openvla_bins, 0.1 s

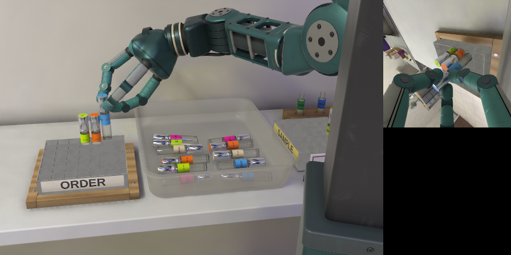R -147 -46 825, -67 74 -2, 71 64 -31, 13, tips 0 -16 153, 9 5 150, -15 9 153. Base. Camera 427, 1 -90 -43

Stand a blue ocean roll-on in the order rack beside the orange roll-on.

128 129 129 128 128 128 0 128 128 128 128 128 128 128 128 128 128 128 128
